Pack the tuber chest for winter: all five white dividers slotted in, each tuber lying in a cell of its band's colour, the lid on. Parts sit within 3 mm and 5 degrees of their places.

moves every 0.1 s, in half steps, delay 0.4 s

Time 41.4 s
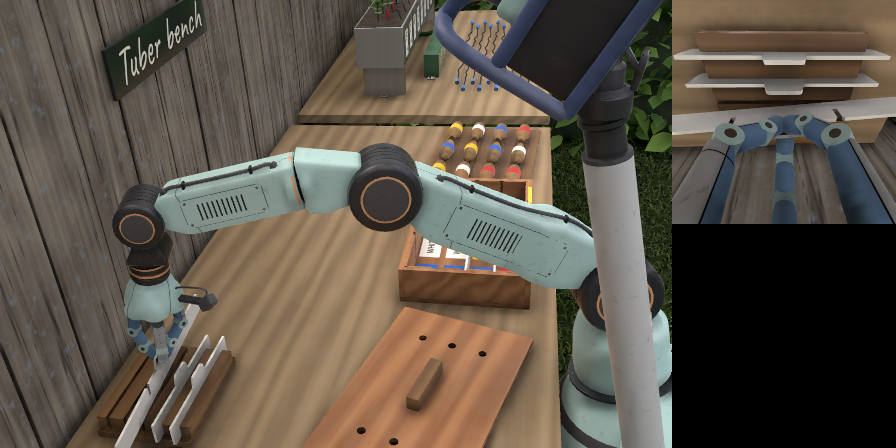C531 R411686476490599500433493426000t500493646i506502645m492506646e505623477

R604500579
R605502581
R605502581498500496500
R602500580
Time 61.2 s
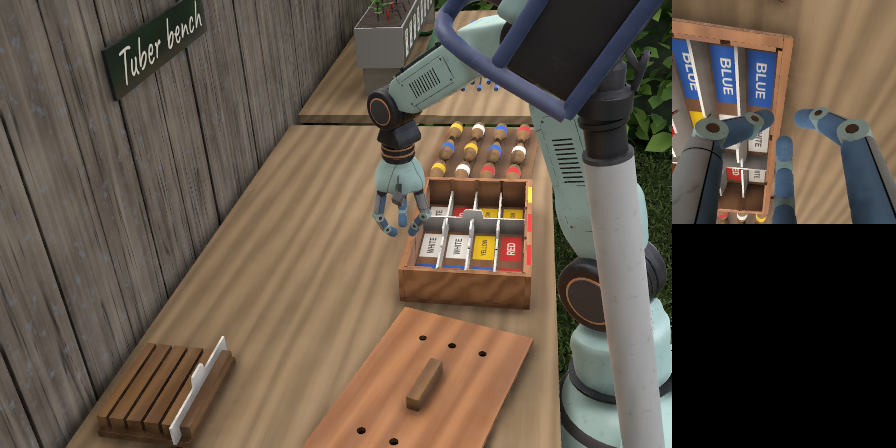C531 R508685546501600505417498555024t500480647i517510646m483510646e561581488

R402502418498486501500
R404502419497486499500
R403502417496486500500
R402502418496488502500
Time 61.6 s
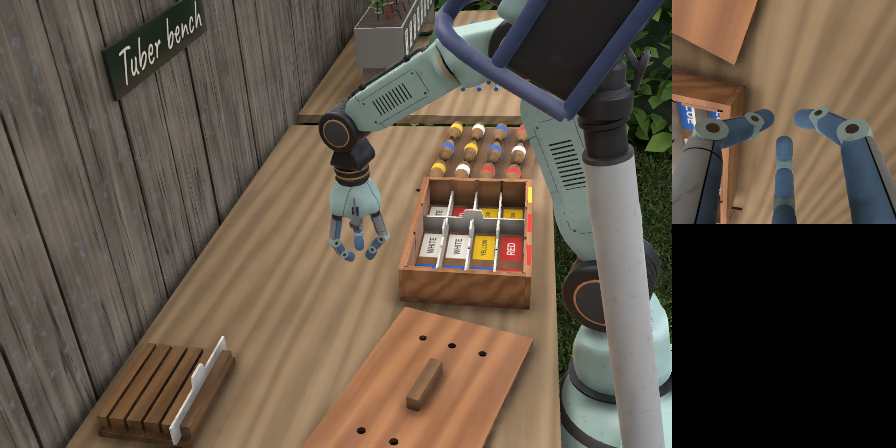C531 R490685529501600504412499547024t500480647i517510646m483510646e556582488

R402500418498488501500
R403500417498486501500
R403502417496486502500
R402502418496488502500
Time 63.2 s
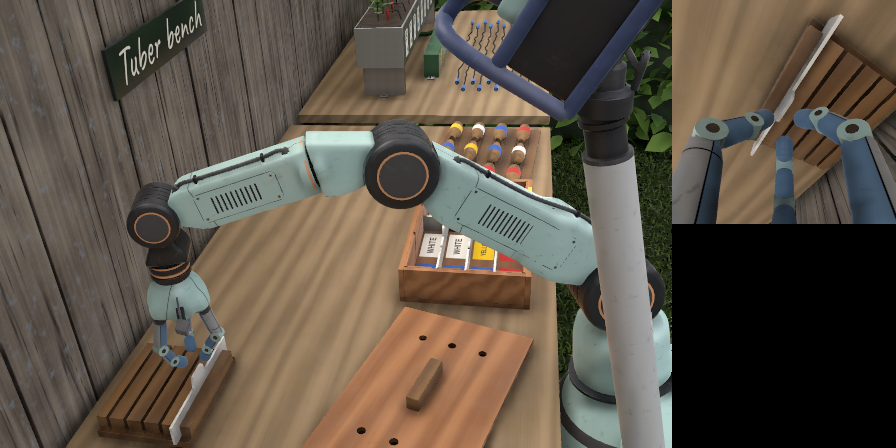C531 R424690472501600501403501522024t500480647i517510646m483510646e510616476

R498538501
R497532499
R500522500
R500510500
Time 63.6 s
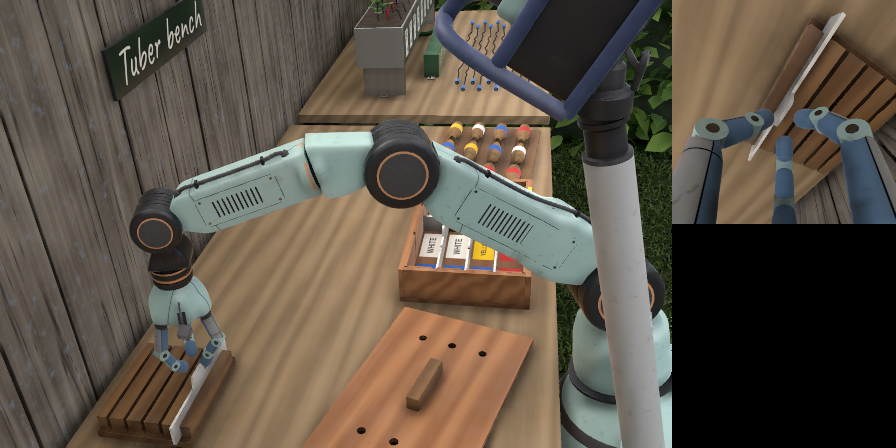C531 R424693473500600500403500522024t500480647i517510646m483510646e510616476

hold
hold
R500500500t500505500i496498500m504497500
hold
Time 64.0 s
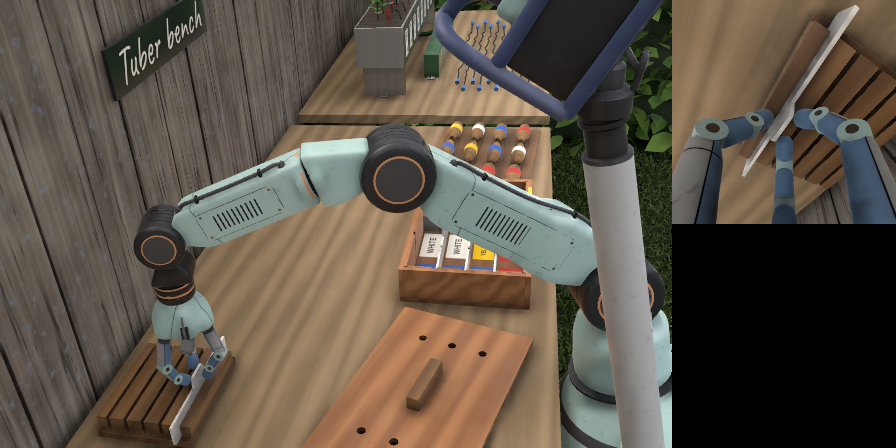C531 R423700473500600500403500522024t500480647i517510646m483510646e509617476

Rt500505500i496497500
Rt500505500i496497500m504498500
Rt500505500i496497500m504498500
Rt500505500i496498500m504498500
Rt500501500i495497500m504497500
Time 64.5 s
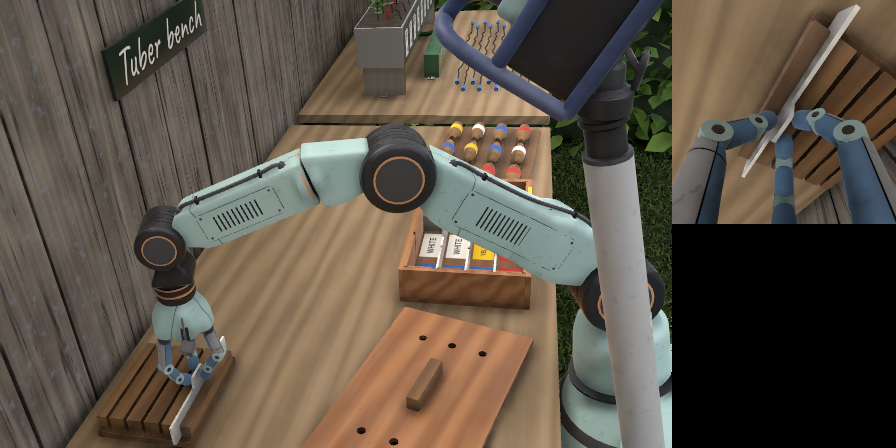C531 R423700473500600500403500522015t500485647i514508647m486508646e509617476

Rt500499500i500500499m504497500
Rt500506497i494496496m506496496
Rt500516491i485490489m515491489
Rt500524486i477485482m522486481
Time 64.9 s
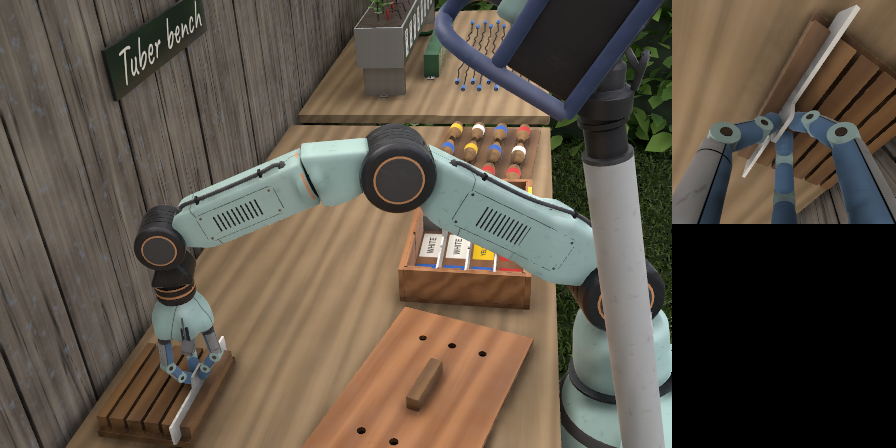C531 R423700473500600500403500522008t500489647i510506647m490507647e509617476

Rt500524485i477484481m522485481
hold
hold
R500486500i479484482m521484482
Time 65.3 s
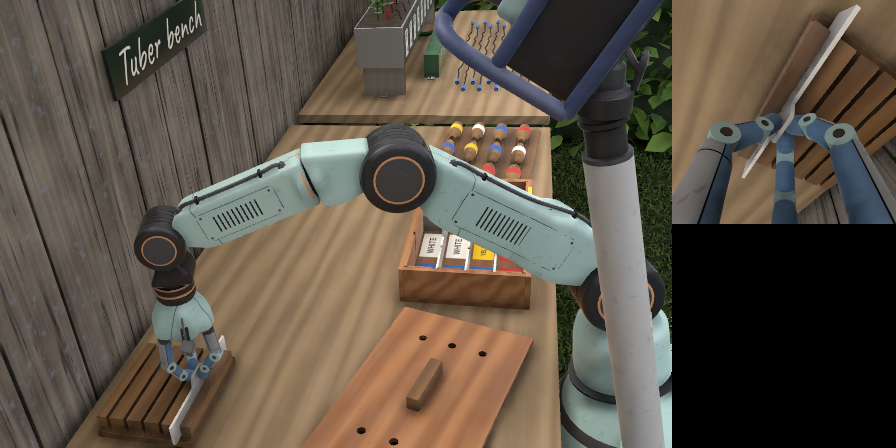C531 R423700473500600500403500522001t500490646i506505645m494505645e509617476

R500468500
R500440500
R506420504
R533426522500504500500i477485480m520484482
R562444542500510500500
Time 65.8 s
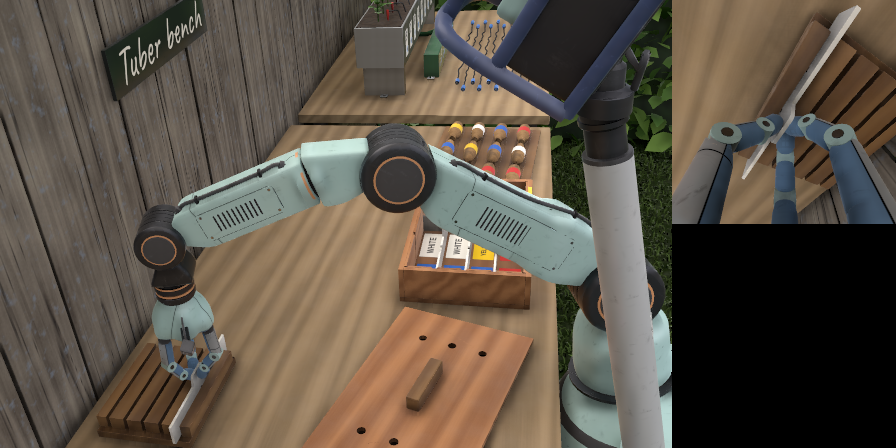C531 R423699473500600500403500522000t500491646i506505644m495505644e509617476

R585468559498522501500m523485481
R598490567498534501500i477485481
R603500569499540498500
R603502569499542498500t500522486
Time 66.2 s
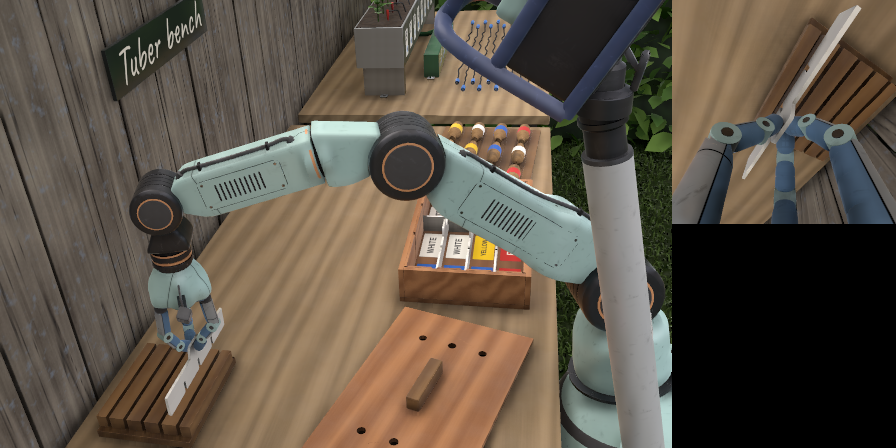C531 R426684474499600500403499524000t500491646i505505644m495505644e513611477

R601500569497544499500
R604500570497544499500
R601500569500544500500
R601500569500544500500
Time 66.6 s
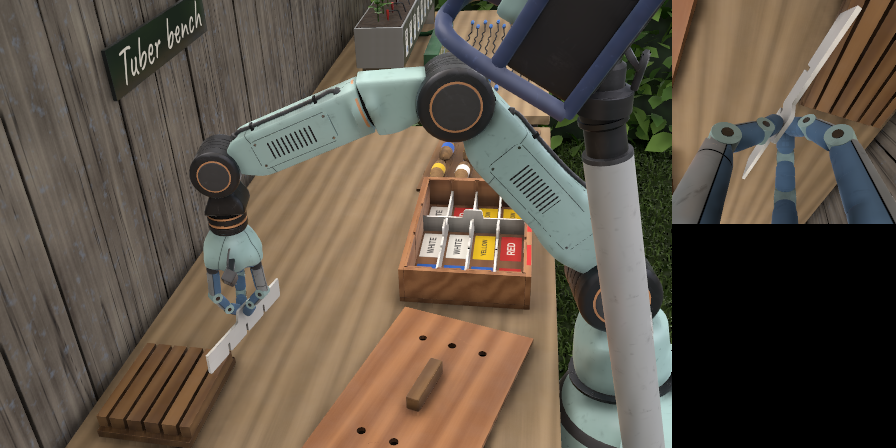C531 R447680489498600499411499545000t500491646i505505644m495505645e532594483

R600500568499544498500
R600500568499544498500
R601500569499544498500
R601500569499542498500
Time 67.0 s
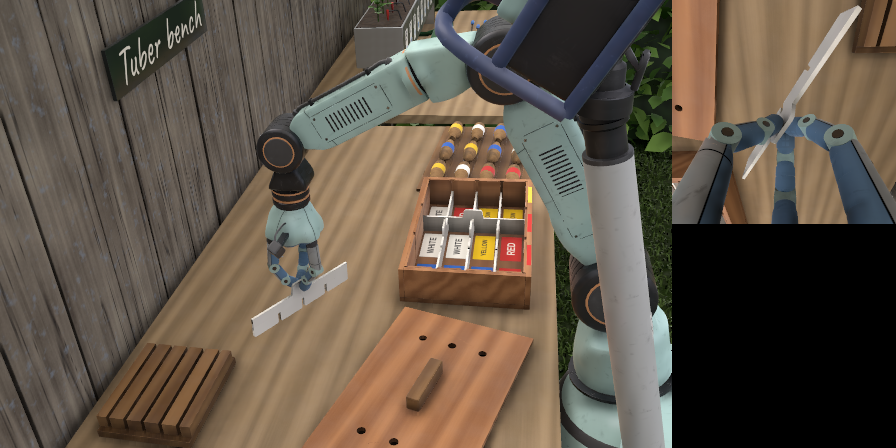C531 R472680506497600498434499575000t500491646i505505644m495505645e554583486

R602500571499544498500
R599500570497544499500
R599500570496542497500
R599500570498542496500
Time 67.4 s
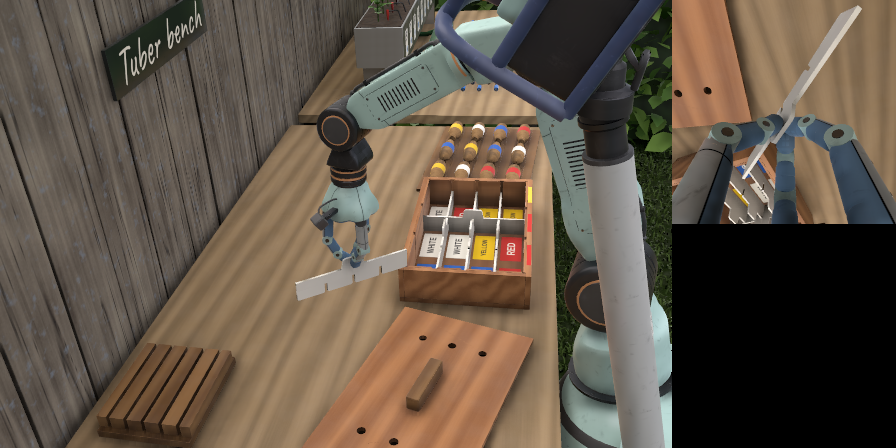C531 R495680522496600498463500593000t500491646i505505644m495505645e567579483

R600500572499542498500
R598500571499538498500
R594500568499526498500
R586502561501514497500
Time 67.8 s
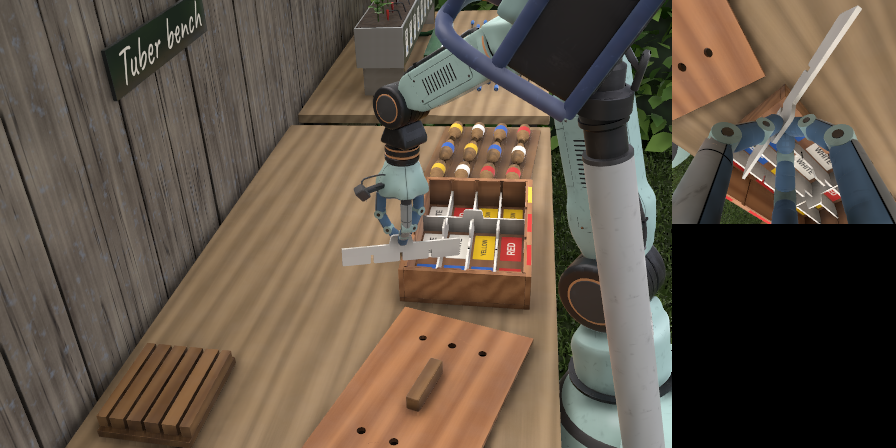C531 R515680535495600497491503600000t500491646i505505644m495505645e571578480

R561506544501506497500
R535508528
R516506515
hold
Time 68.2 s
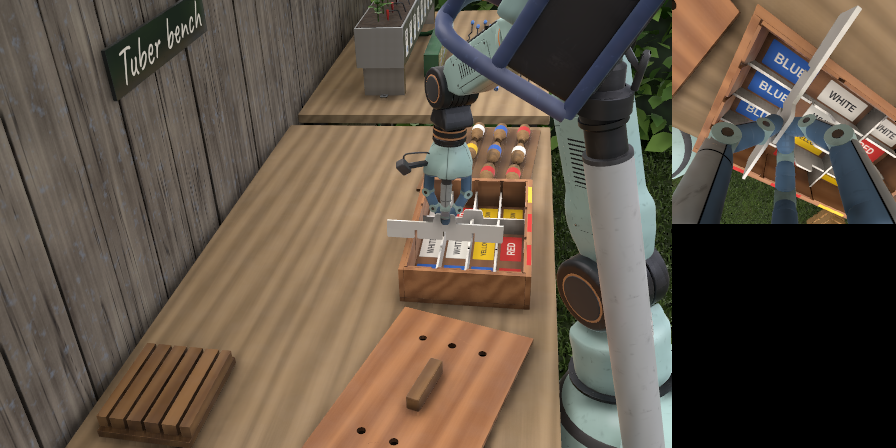C531 R537680550494600497519505598000t500491646i505505644m495505645e570578480

hold
hold
R503504501504500498500
R505510502505500497500
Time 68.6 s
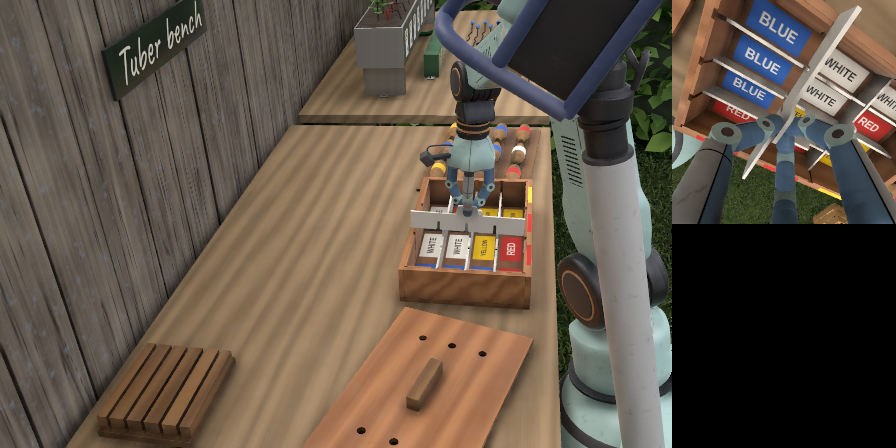C531 R546681557495600497522504598000t500491646i505505644m495505645e569578484

R503514501
R501514502
R503510501
R502508499
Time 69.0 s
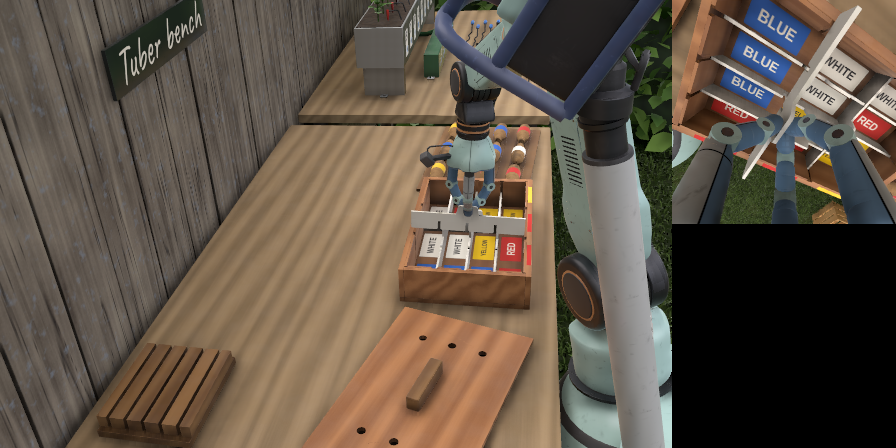C531 R547682557496600499521502598000t500491646i505505644m495505645e569578483

R500512500500500496500
R498516501499500494500
R496522502498500496500
R498530501499500498500
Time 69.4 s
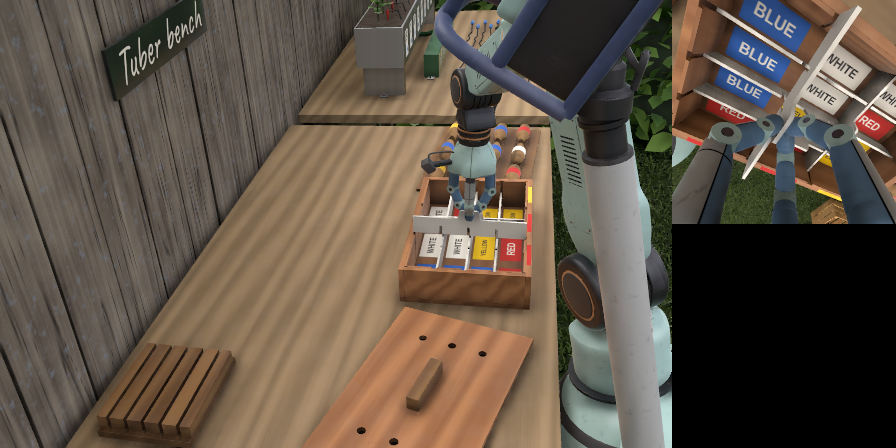C531 R547684557496600499521502598000t500491646i505505644m495505645e569578484

R500538500
R500540500
R500538500
R500536500
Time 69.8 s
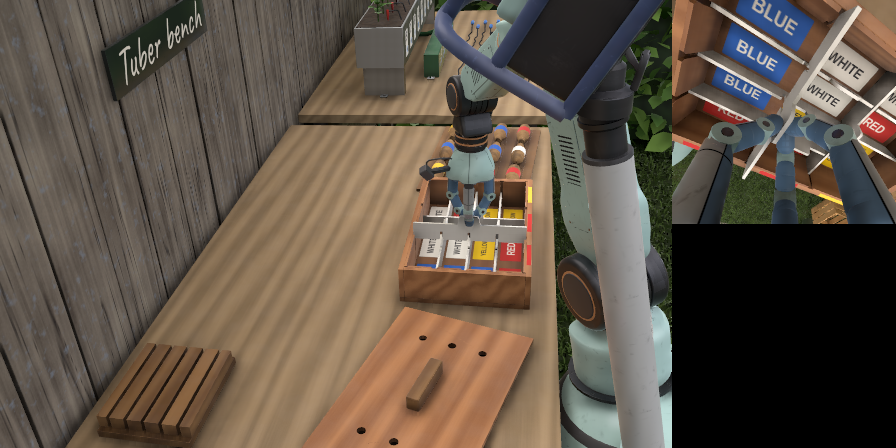C531 R547689558499600499521501598000t500491646i505505644m495505645e567579488

R500526500
R500516500
hold
R500502500
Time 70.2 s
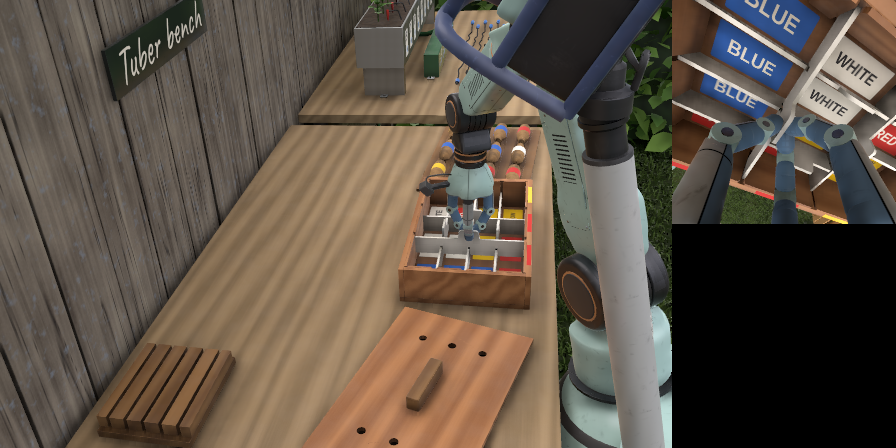C531 R547697558499600499521501598000t500491646i505505644m495505645e566580492

hold
hold
Rt500512494i488492492m512492492
Rt500500499i499500500m501500500
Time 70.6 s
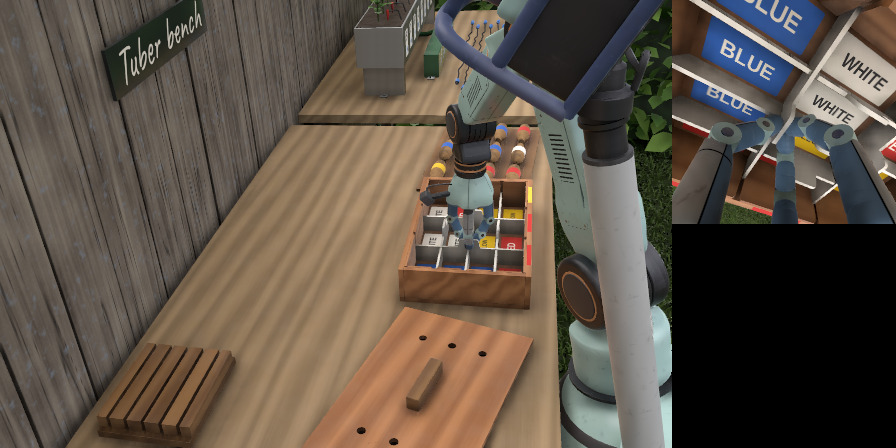C531 R547701558499600499521501598000t500491646i505505644m495505645e565581494

Rt500498500i502501500m498501500
Rt500496500i503502500m497502500
Rt500492500i507503500m493503500
Rt500491500i508503501m492503501
Rt500495500i507502501m493503501
Ri505501501m495502501
Ri503501501
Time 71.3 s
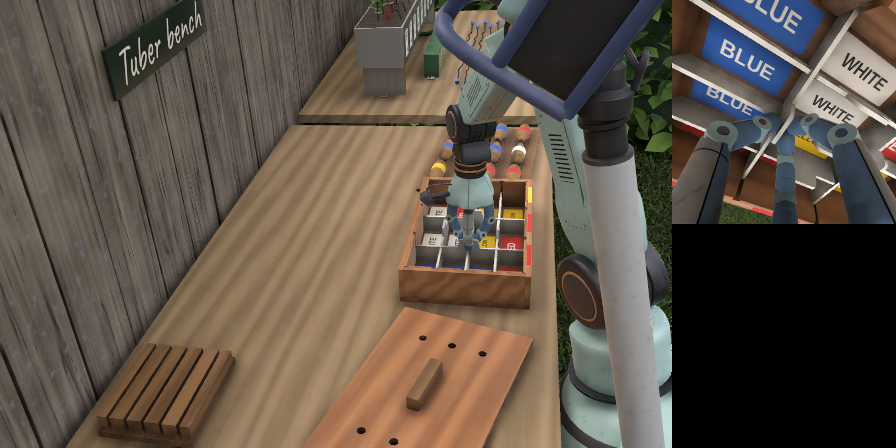C531 R547701558499600499521501598007t500487646i508507645m492507645e565581494

hold
R500496500
R500488500
R500474500
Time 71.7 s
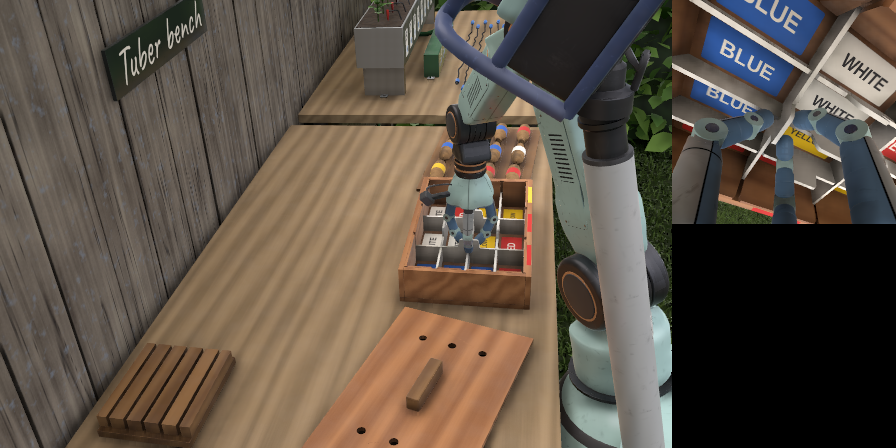C531 R547701558499600499521501598023t500480646i516509646m484510646e565581494

R500460500
R500446500
R500434500
R500440500
R499460498
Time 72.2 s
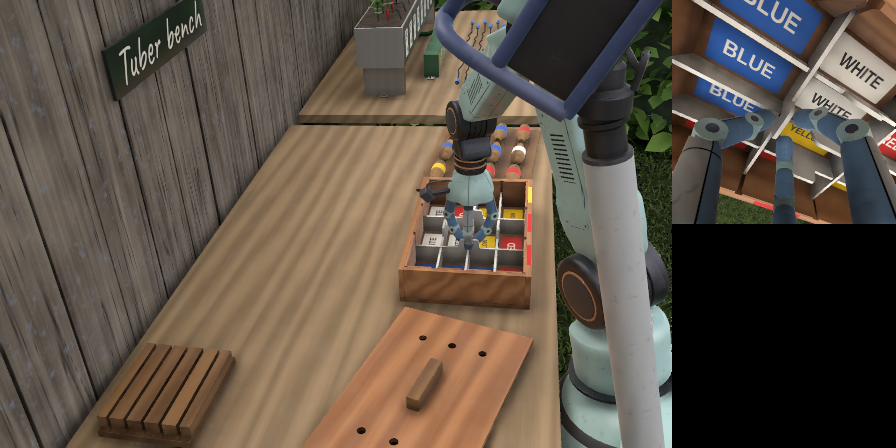C531 R547697558499600499521501598023t500480646i517510646m483510646e566580491

R500478500
hold
hold
hold
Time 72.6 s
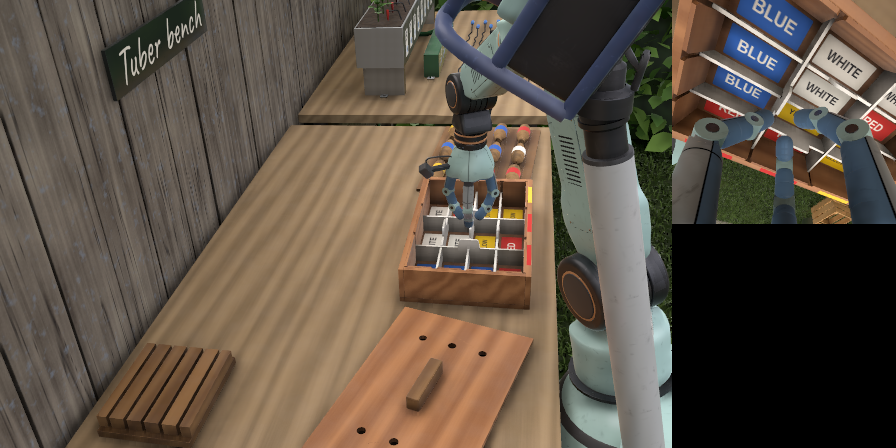C531 R547685557499600499521501598023t500480646i517510646m483510646e568579485

hold
B500498500
B500494500
B499491500
B499488500
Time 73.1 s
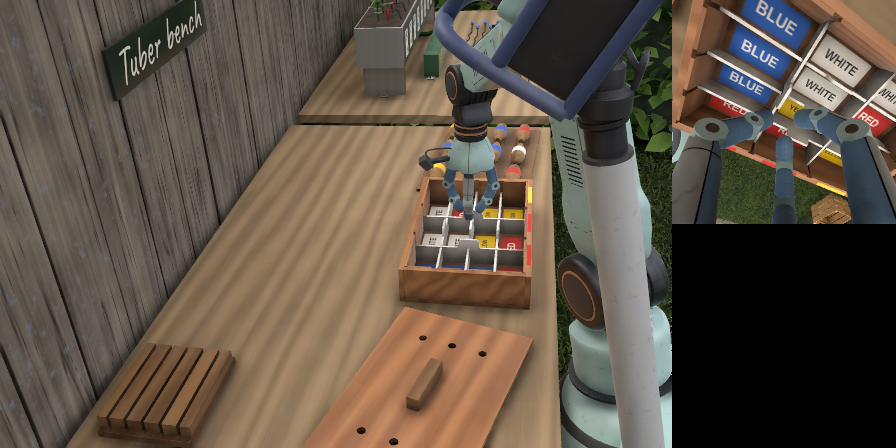C531 R547682557499600499521501598023t500480646i517510646m483510646e569578484

B499486500
B498483500
B498480500
B498478500
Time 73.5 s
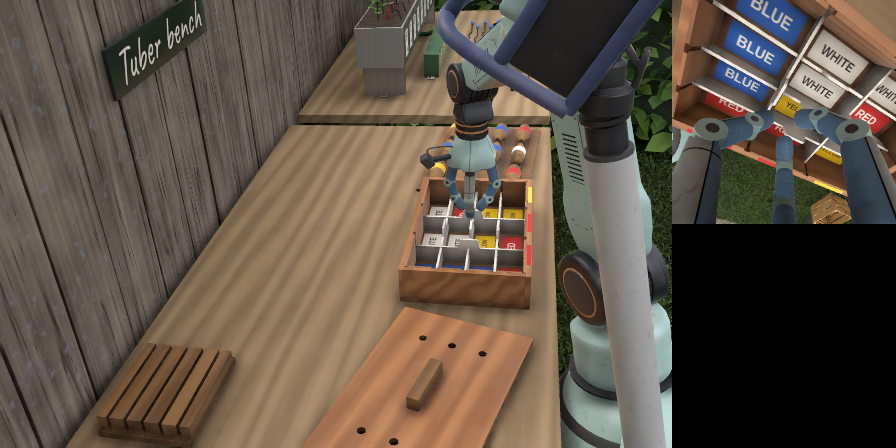C531 R548682560499600499521501598023t500480646i517510646m483510646e570578486

B498476501
B498474501
B497471500
B497469500
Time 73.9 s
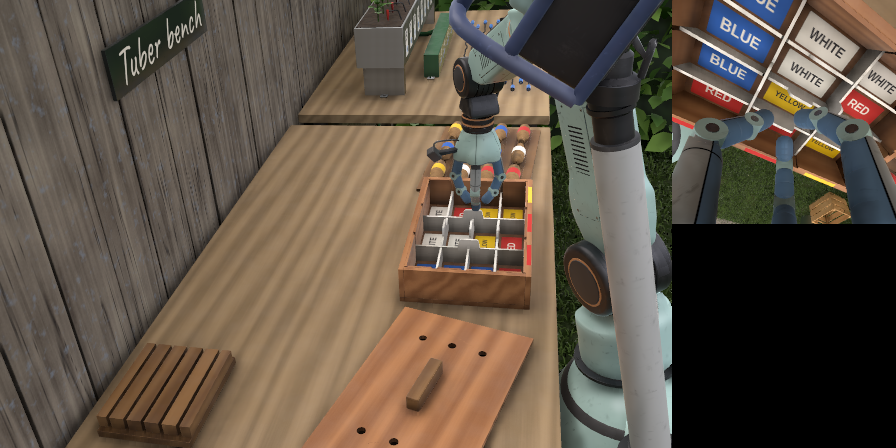C531 R553682568499600499521501598023t500480646i517510646m483510646e574578495

B497468500
B497466500
B497465500
B497464501
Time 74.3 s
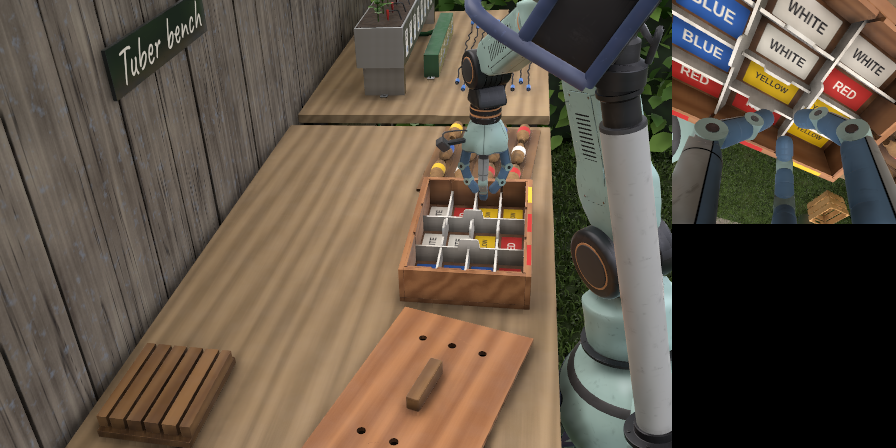C531 R558682578499600499521501598023t500480646i517510646m483510646e579578503

B497463501
B496462500
B496461500
B497461500
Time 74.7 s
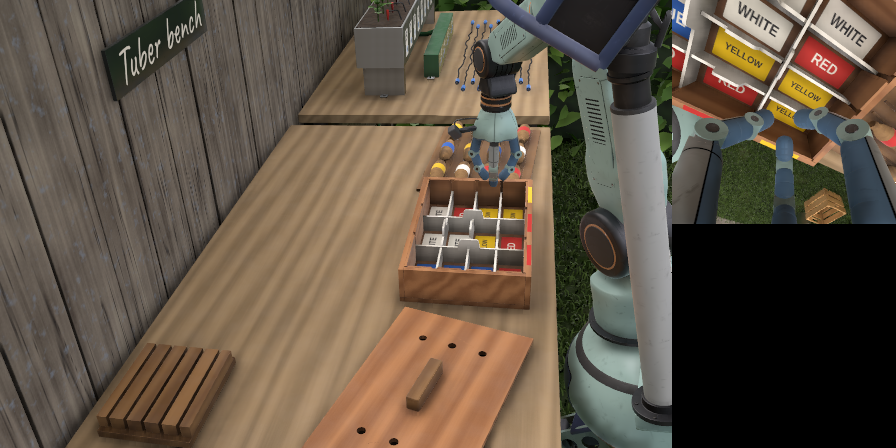C531 R565682591499600499521501598023t500480646i517510646m483510646e586578516

B497461501
R498500501 B496461501
B496461500
B497462500
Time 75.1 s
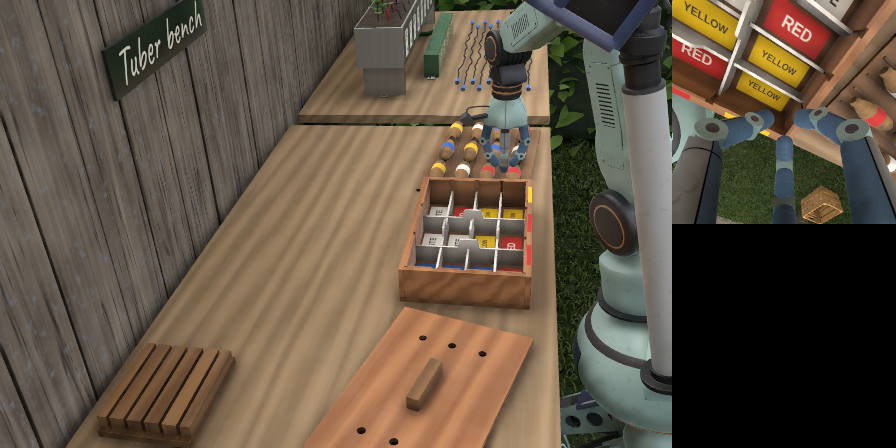C531 R574682608499600499521501598023t500480646i517510646m483510646e596578535

B497463500
B497464500
B497465500
B497466501
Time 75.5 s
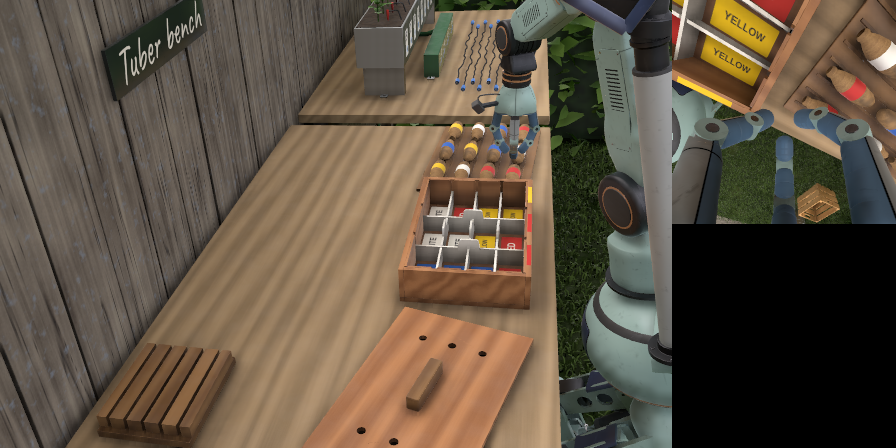C531 R581682621499600499521501598023t500480646i517510646m483510646e602578546

B497468501
B497470500
B497473500
B498474500
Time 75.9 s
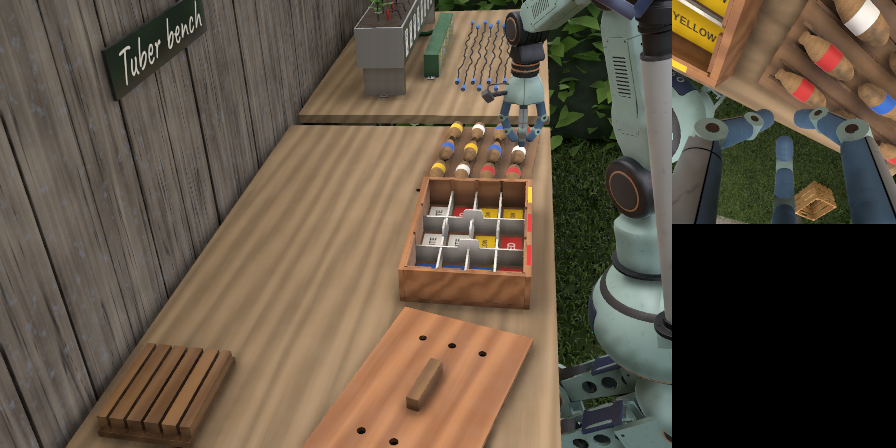C531 R589682635499600499521501598023t500480646i517510646m483510646e610578560

B498476500
B498479500
B498481501
B499484501
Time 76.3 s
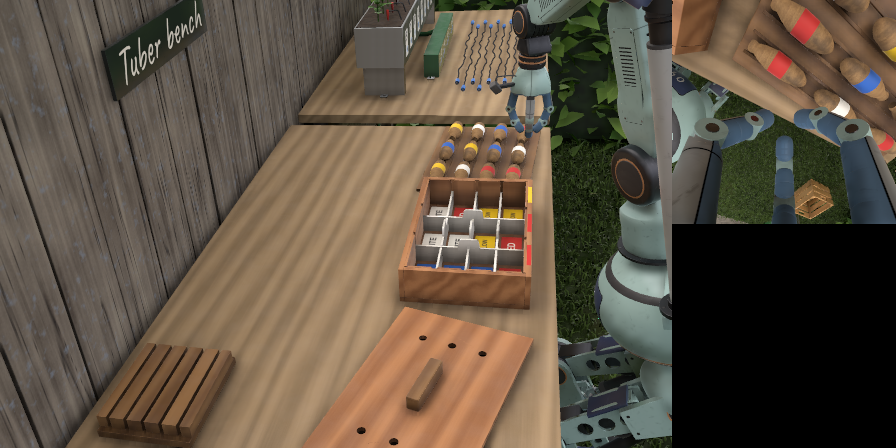C531 R595682647499600499521501598023t500480646i517510646m483510646e616578572

B499487500
B499490500
B499493500
B499495500
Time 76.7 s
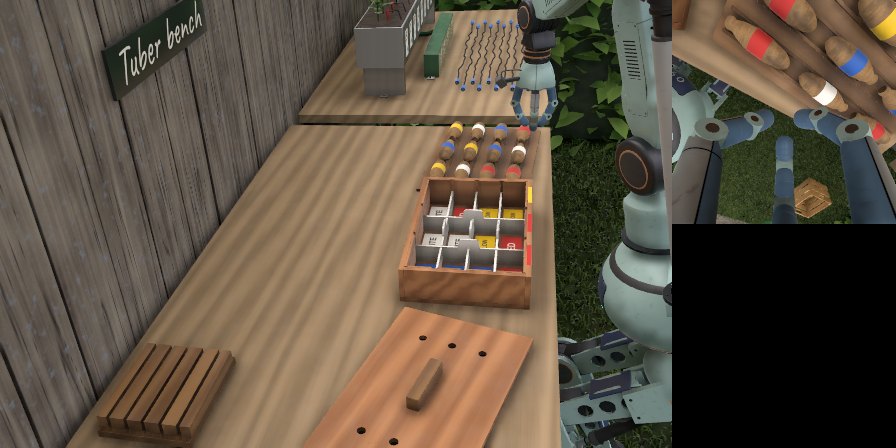C531 R599682655499600499521501598023t500480646i517510646m483510646e622578582

hold
hold
hold
hold
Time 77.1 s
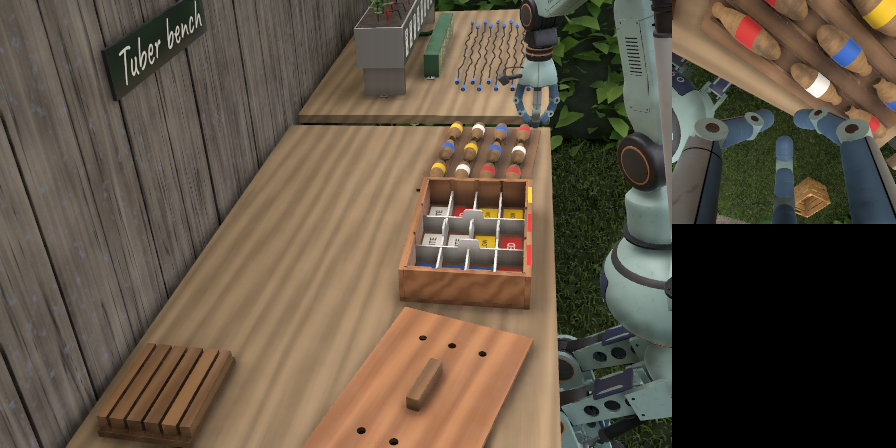C531 R601682658499600499521501598023t500480646i517510646m483510646e623578585

hold
R492502511500504500500
R480506523502510499500
R468512535504526498500
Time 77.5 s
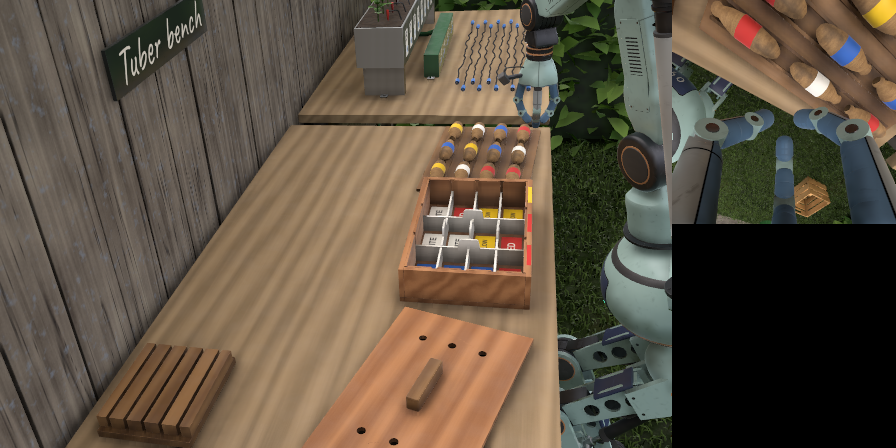C531 R601682658499600499521501598023t500480646i517510646m483510646e624578585

R462518542506544499500
R461520545508554498500
R461518543508556498500
R461518543509556500500
